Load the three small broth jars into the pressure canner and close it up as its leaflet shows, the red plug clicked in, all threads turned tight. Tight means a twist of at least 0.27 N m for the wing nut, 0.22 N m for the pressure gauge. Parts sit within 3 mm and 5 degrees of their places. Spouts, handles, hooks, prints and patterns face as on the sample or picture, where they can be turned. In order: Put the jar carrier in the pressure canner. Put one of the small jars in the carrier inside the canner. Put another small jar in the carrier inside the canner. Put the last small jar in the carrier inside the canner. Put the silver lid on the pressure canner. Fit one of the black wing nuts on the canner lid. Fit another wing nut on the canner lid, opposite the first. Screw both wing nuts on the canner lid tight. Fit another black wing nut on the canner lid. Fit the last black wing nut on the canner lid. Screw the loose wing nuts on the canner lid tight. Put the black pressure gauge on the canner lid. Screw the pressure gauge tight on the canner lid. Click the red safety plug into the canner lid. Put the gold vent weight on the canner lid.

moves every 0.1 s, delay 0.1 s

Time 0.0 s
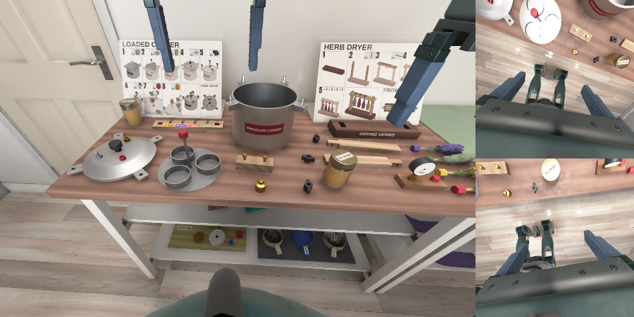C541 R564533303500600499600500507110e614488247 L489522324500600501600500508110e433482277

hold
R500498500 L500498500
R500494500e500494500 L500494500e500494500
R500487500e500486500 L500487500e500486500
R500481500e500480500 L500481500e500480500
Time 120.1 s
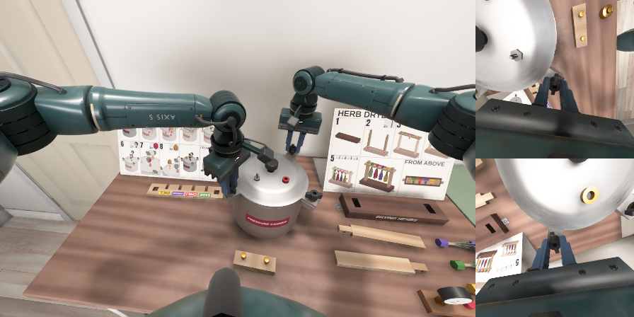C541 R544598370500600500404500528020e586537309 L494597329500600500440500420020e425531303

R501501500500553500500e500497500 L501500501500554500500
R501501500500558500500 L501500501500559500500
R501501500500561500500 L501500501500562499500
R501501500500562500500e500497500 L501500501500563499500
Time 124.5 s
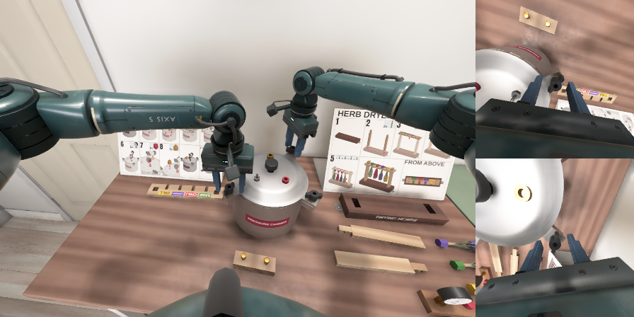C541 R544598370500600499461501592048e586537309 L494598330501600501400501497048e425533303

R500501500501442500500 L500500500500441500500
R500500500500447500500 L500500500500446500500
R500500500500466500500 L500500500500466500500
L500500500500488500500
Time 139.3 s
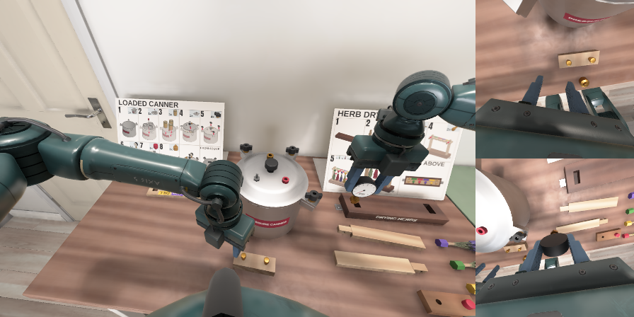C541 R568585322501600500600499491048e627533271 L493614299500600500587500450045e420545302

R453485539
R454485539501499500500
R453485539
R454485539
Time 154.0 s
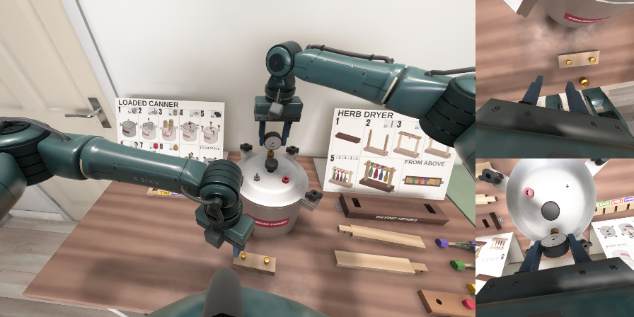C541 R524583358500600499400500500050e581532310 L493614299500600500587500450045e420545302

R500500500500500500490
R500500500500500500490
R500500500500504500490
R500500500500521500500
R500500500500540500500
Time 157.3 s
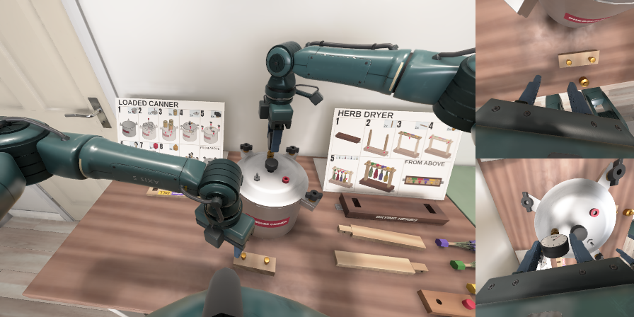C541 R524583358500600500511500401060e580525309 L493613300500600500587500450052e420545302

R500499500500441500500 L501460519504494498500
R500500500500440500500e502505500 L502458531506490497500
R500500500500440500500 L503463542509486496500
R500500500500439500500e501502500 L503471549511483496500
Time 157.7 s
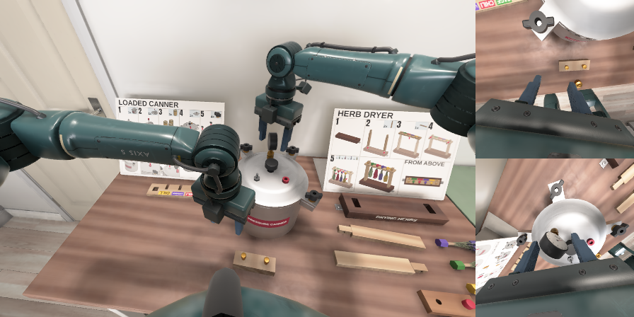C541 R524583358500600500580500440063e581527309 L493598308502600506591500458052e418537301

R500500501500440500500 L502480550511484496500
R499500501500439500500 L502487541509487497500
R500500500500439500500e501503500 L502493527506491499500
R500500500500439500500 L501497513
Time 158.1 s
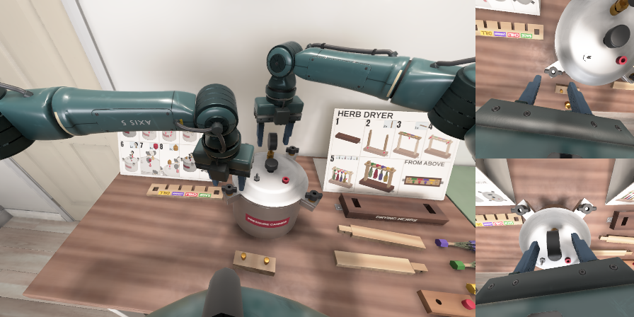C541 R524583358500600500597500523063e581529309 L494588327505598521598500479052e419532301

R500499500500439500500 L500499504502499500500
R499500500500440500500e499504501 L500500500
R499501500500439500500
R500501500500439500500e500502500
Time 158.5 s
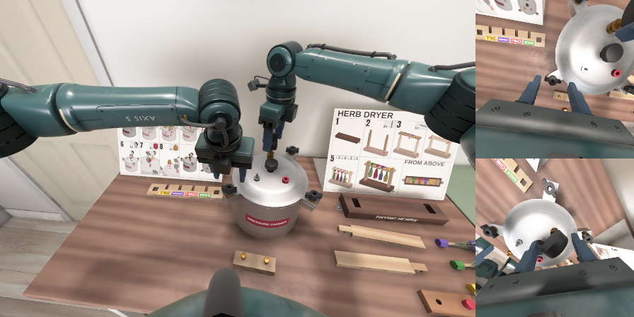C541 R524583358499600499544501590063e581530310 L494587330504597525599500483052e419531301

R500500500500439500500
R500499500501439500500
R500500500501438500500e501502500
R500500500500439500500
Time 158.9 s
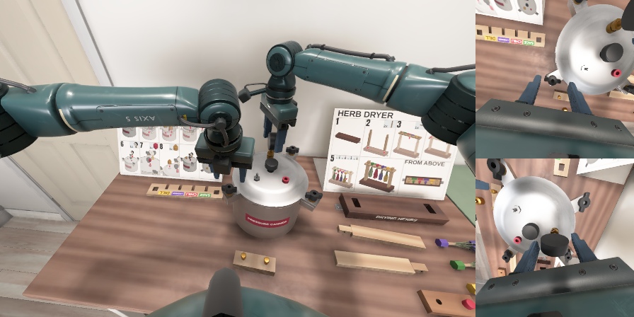C541 R524583358500600499459500591063e581532310 L494587330504597525599500483052e420531301

R500500500500440500500
R500501499500443500500e500501500
R500500500500449500500
R500499500500469500500
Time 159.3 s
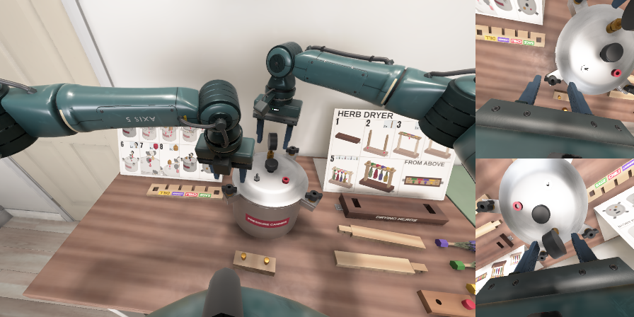C541 R524584358500600499404500528063e581532310 L494587330504597525599500483052e420531301

hold
hold
R500500500501500500500
hold
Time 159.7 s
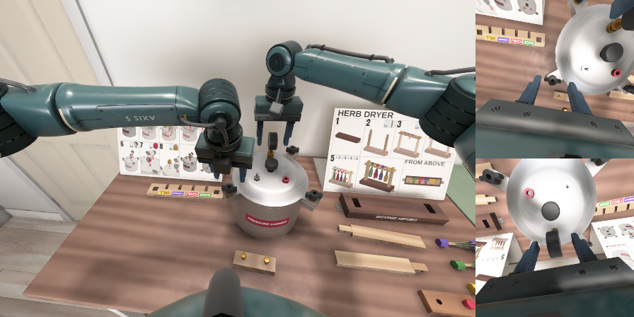C541 R524583358500600499400500500063e581532310 L494587330504597525599500483052e420531301

hold
R500500500500500500460
R500500500500500500460
R500500500500500500460
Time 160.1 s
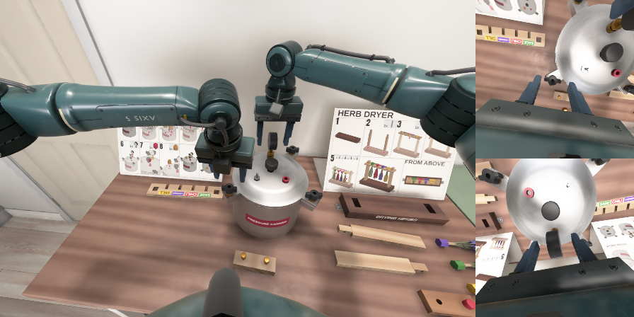C541 R524583358500600500400500500059e581532310 L494587330504597525599500483052e420531301

R500500500500500500460
R500500500499500500460
hold
R500500500500500500500
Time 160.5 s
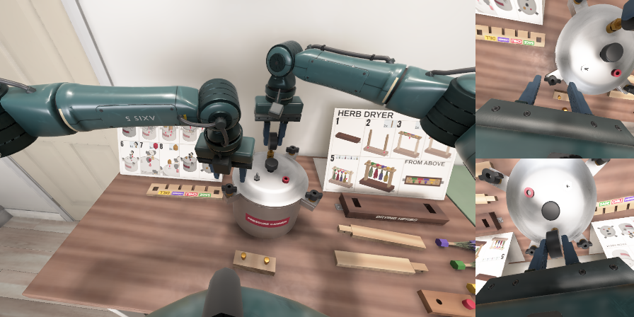C541 R524583358500600500400500500023e581532310 L494587330504597525599500483052e419531301

hold
R500500500500504500500
R500500500500521500500
R500500500500540500500e500498500
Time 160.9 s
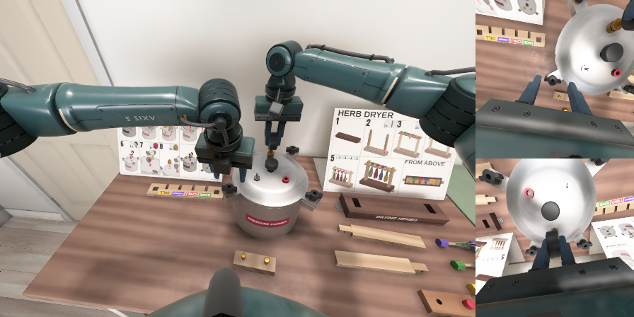C541 R524583358500600499400500502019e581532310 L494587330504597525599500483052e420531301

R501500500500553500500
R501501500500558500500e500496500
R501501500500560500500
R501501500500561500500
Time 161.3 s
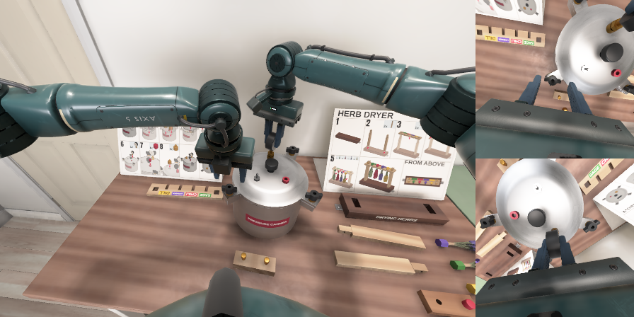C541 R524583358500600499424500565019e581532310 L494587330504597525599500483052e420531301

R501501500500561500500e501496499
R501501500500561500500
R501501500500561500500
R501501500500561500500e501497499
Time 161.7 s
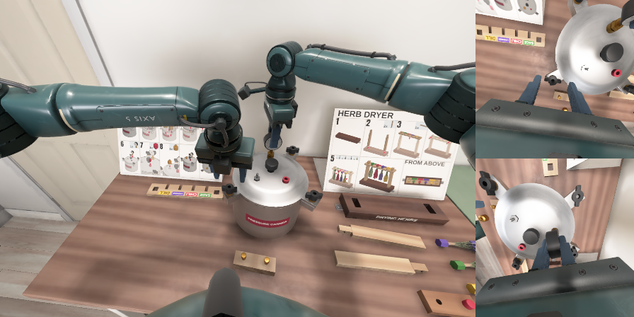C541 R524583358500600500502500600019e581530310 L494587330504597525599500483052e420531301

R501501500500562500500
R501501500499560500500
R501501500499560500500e500496499
R501501500500561500500
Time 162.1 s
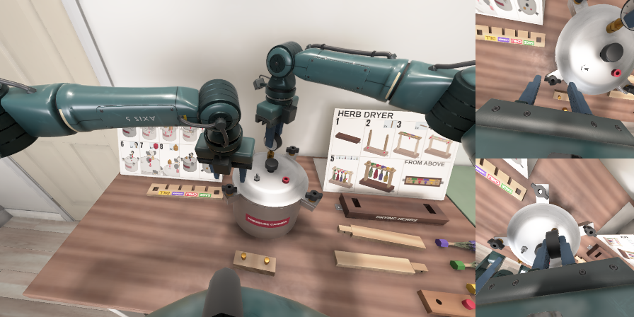C541 R524583358500600500578500562019e581530310 L494587330504597525599500483052e420531301

R501501500500561500500
R501501499500561500500e500495499
R501501499500561500500
R501501499500562501500
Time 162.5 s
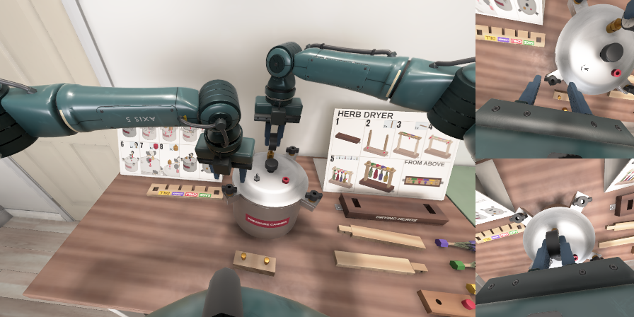C541 R524584358500600500598500480019e581528309 L494587330504597525599500483052e420531301

R501501499500561501500e500494499
R501501499500560500500
R501501499500557500500
R501501499500550501500
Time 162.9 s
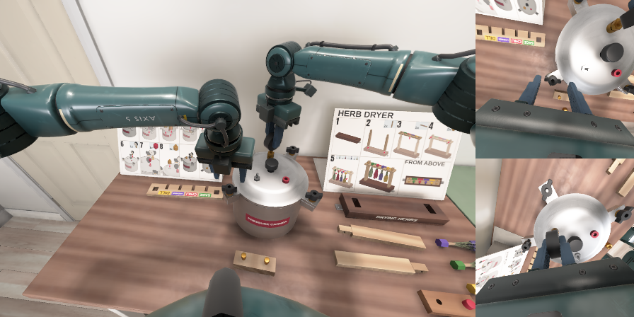C541 R524583358500600500546500411019e580525309 L494587330504597525599500483052e420531301

R501501499500532500500
hold
hold
hold
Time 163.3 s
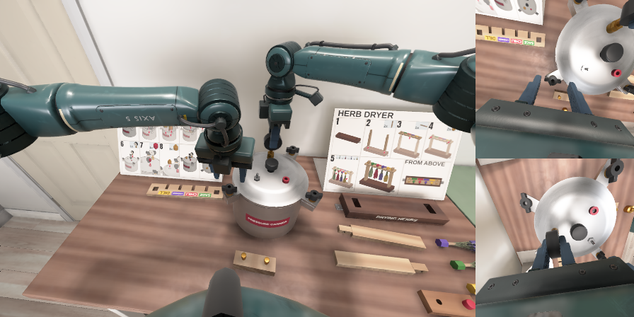C541 R524583358500600500500500400019e580525309 L494587330504597525599500483052e420531301

R501501500500500500540
R501501500500500500540
R501501500500499500540
R500499500500499501534
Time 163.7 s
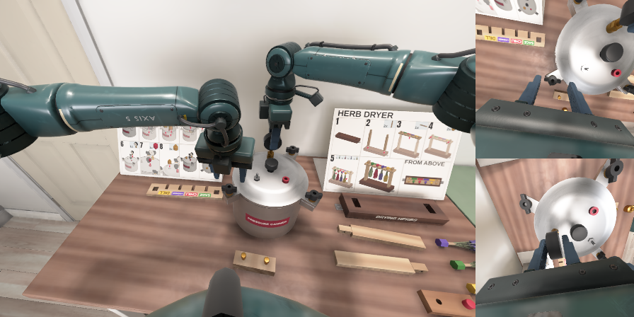C541 R524584358500600499499499400034e580525309 L494587330504597525599500483052e419531301

R499499500
hold
hold
hold
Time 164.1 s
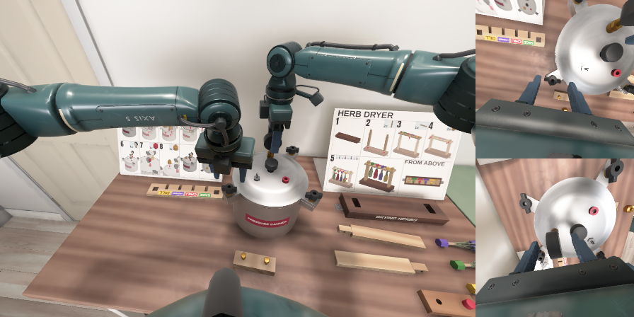C541 R524583358500600499500499400063e581525309 L494587330504597525599500483052e419531301

R500500500500492500500 L500502500
R500500500500479500500e499498500 L499505500500499500500
R500500500501464500500 L499510501500498500500
R500499500501451500500 L499514501
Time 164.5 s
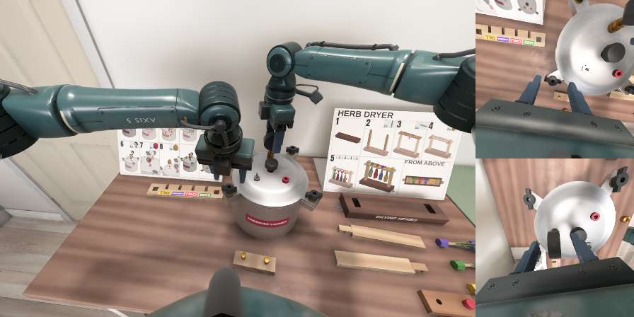C541 R524583358500600499520499402063e580525309 L494588330504597525599500484052e419532301

R500500500500442500500 L499516500500499500500
R500500500500440500500e500503501 L499515500
R500500500500439500500 L500513500
R500499500500439500500 L500509500
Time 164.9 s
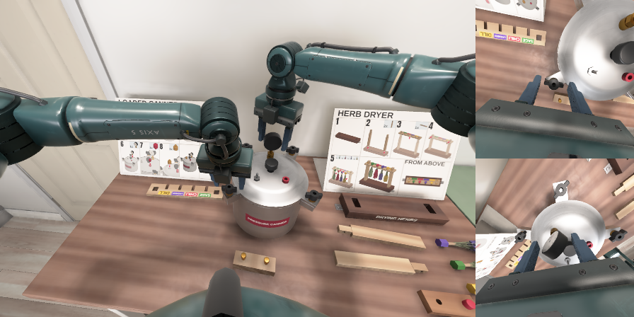C541 R524583358499600500585500448063e581527309 L494595330503597525599500485052e419535301

R501501500500439499500e499503501 L500505500500500500460
R500501500500439500500 L500502500500500500460
R499500500500439500500 L500501500500500500460
R500500500500439500500e499502501 L500500500500500500460
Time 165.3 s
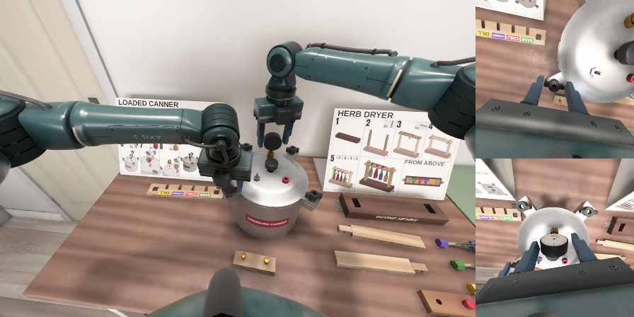C541 R524583358499600499594501533063e581528309 L494597331503597525599500485040e420536302

R500500501500439500500 L500500500500500500490
R500500500500439500500 L500500500500500500490
R500500500500445500500 L500500500500500500490
R500500500500456500500e500501500
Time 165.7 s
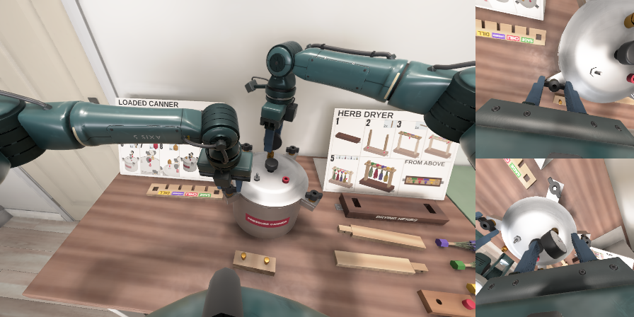C541 R524583358500600499535501594063e581530310 L494597331503597525599500485038e419536302

R500500500501470500500
hold
R500500500500496500500
hold
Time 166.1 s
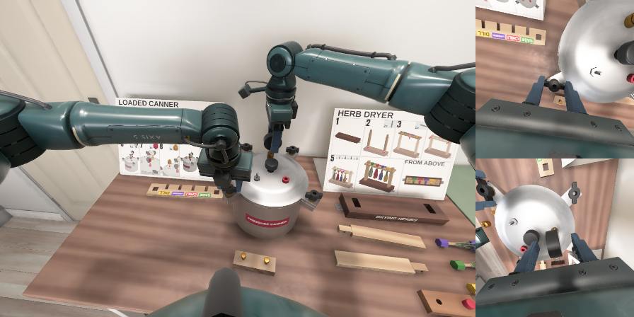C541 R524583358500600500500500600063e581530310 L494597331503597525599500485038e419536302

hold
hold
R500500500500500500460
R500500500500500500460
R500500500500500500460
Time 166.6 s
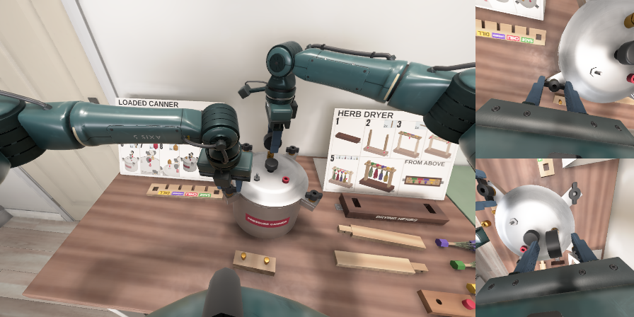C541 R524583358500600499500501600061e581530310 L494597331503597525599500485038e419536302

R500500500500501500460
R500500500500500500460
R500500500500500500466
hold
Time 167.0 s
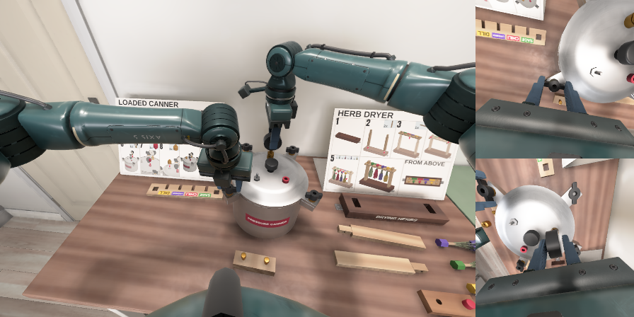C541 R524583358500600499500501600025e581530310 L494597331503597525599500485038e419536302

hold
R500500500500511500500
R500500500500529500500
R500500500500546500500e502496498
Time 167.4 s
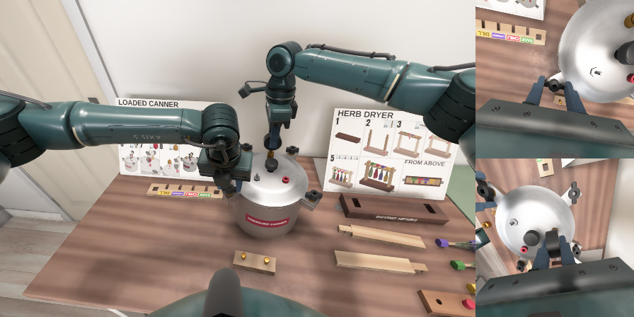C541 R524583358500600500505501600019e581530310 L494597331503597525599500485038e419536302

R501500500500555500500
R501500500500559500500
R501500500500560500500e501497499
R501500500500561500500
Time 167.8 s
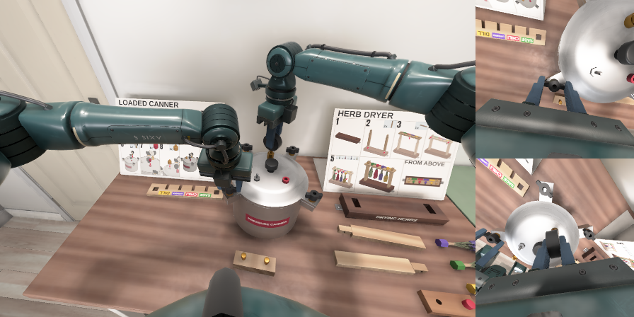C541 R524583358500600500571500570019e581530309 L494597331503597525599500485038e420536302

R501500500500562500500e500494499
R501500500500562500500
R501500500500561500500
R501500499500562500500e500495499
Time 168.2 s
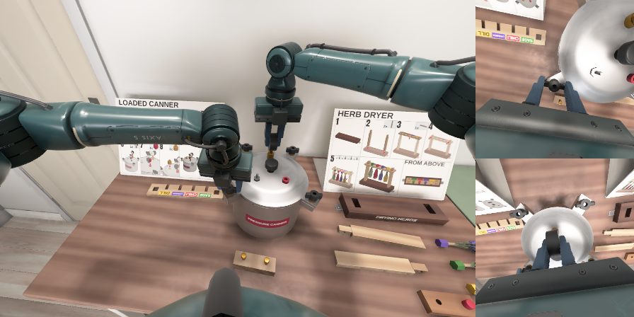C541 R524584358500600500600500490019e581528309 L494597331503597525599500485038e420536302

R501500499500561500500
R501500499500559500500
R501500499500554500500e500495499
R501500499500547500500
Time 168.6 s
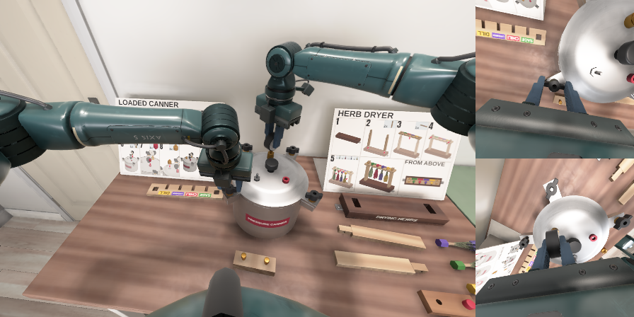C541 R524583358500600500556500417019e581526309 L494597330503597525599500485038e420536302

R501500499500540500500
R501500499500532500500
R501500499500523500500
R501500499500514500500
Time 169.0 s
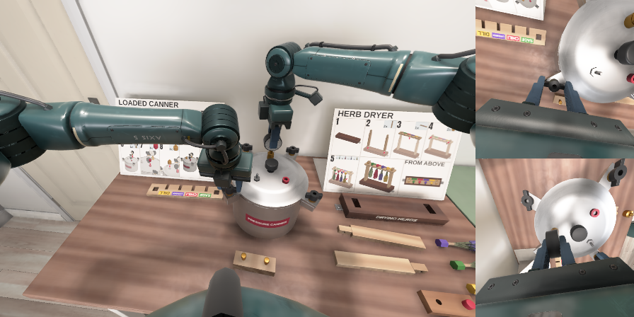C541 R524584358500600500502500400019e580525309 L494597330503597525599500485038e420536302

hold
hold
R501500499500502500500
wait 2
R501500499500502500517 L500500500500500500514
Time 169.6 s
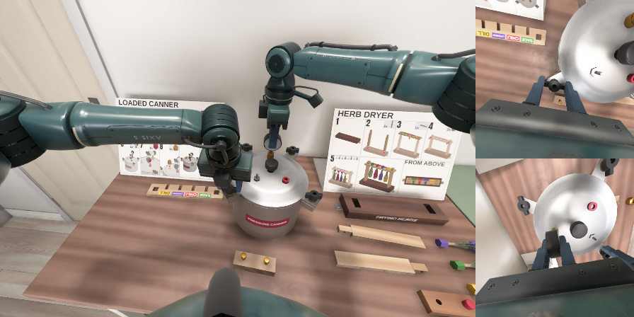C541 R524584358500600500491500400019e580525309 L494597330503597525599500485038e420536302

hold
hold
hold
hold
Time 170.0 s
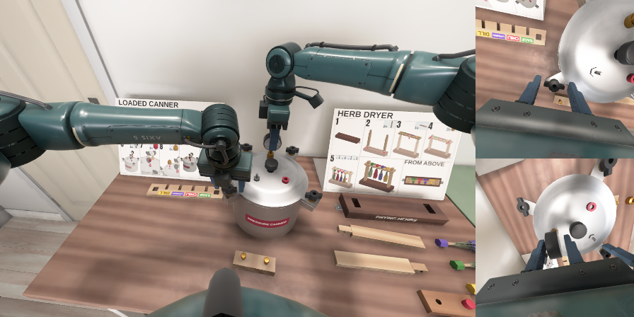C541 R524584358500600500489500401036e580525309 L494597331503597525599500485052e419536302

hold
R500495500e499494499 L501496499
R500487500 L500488499
R500473499500499500500 L500482493498502500500
R502459498500497500500 L499482483496506501500
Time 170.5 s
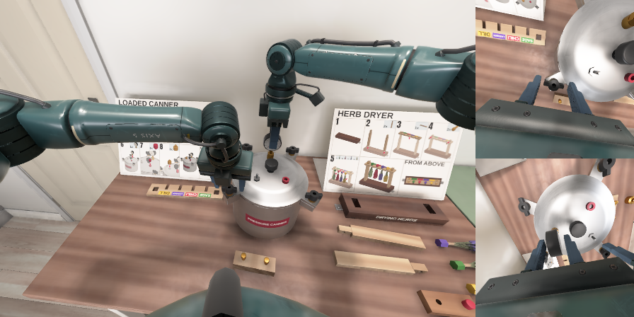C541 R524581358500600500489500401036e580523308 L494595330503597525599500485052e419535301

R509458496500492500496 L499491471493510501500
R518470491500485500500 L498506459491514502500
R529493486500476500500e529497487 L498520452489517504493
R537516483500467500500e539509485 L498530450489517505500
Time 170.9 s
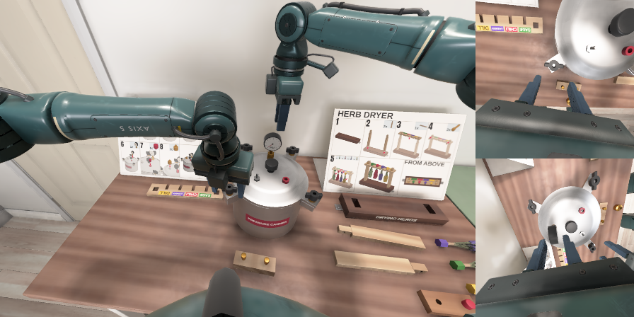C541 R528566356500600500500500400032e583518306 L494591319505599515596500472052e418534301

R542533481500464500500e543517483 L498536456491515504500
R540539481500465500500 L499540468493511503500
R533535484500471500500 L499537481496507502500
R523525489500479499500 L499529491498503501500
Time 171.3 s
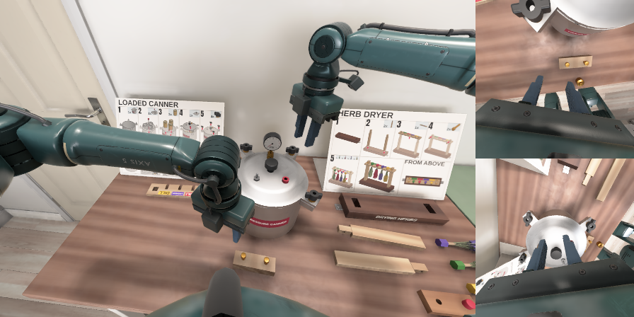C541 R544576349500600501547501412032e600523299 L493605301501600502588500452045e419541302

R513513494500488499500 L500517498
L500508500
R501501500
hold
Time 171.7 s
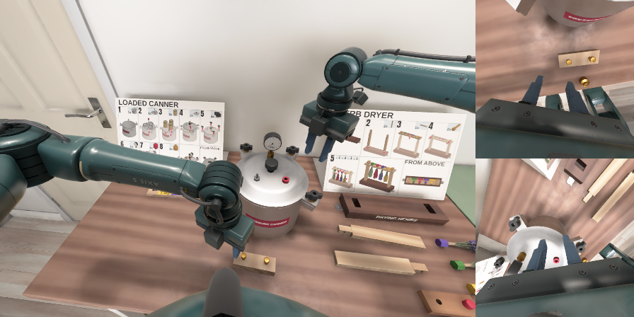C541 R551583346500600501564500423032e607527295 L493614299500600500587500450045e420546302

hold
B500498496
B499491484
B498482469
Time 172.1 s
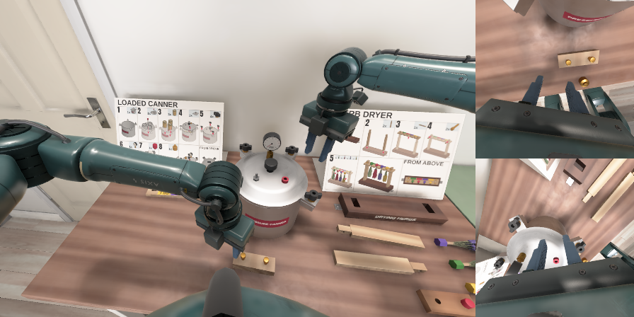C541 R551583346500600501564500423032e606527296 L493614299500600500587500450045e420546301

B498476458
B498476457
B498480464
B498488478
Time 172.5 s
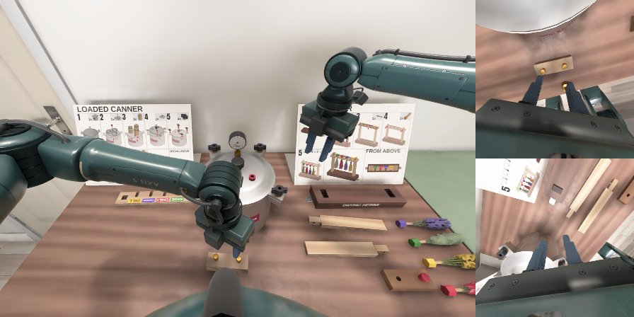C541 R551584346500600501564500423032e604527297 L493614299500600500587500450045e417546300

hold
hold
hold
hold
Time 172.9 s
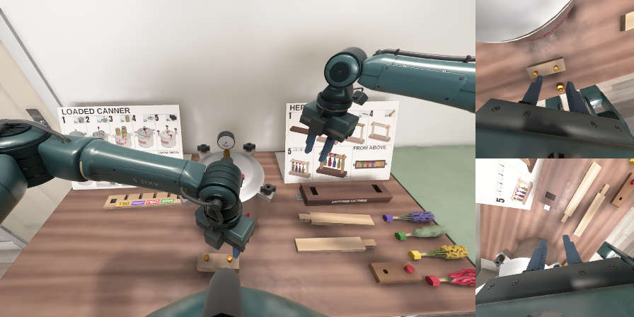C541 R551583346500600501564500423032e607527295 L493614299500600500587500450045e420546302

hold
hold
hold
R505504496 L500504495
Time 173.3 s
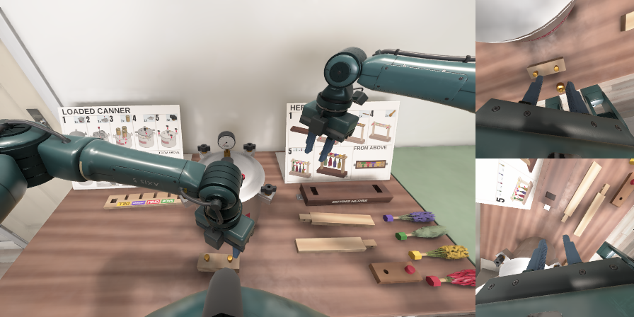C541 R551583346500600501564500423032e606527295 L493614299500600500587500450045e420546302

R512508490 L500509488
R522515482 L499516478
R530521476 L499520471
R536525471 L499523466
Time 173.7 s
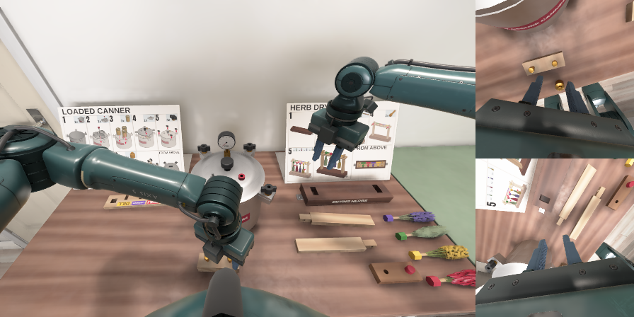C541 R557588341500600501564500423032e611529291 L493619293500600500587500450045e420548302

R538527468 L499523467
R539527467 L499519474
R538527468 L500512484
R539527468 L500506492
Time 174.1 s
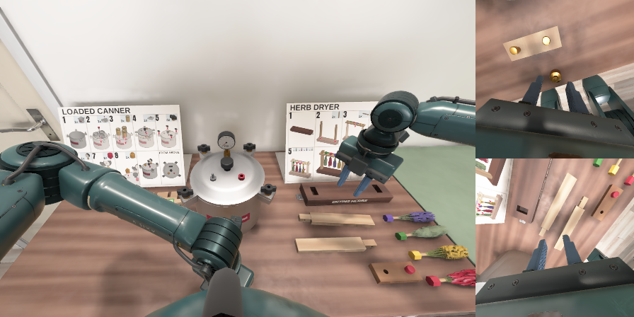C541 R573599328500600501564501423032e624535277 L492627281500600500587500450045e423555301

R539527469
R539527469
R539527468
R539527467
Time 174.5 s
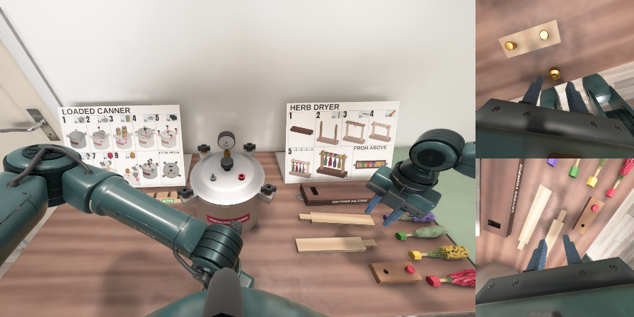C541 R590611314500600501564501423032e633541257 L493628279500600500587500450045e423557301

R538527469499500500500
R537526470
R534523473e499504464
R526517479e499505473
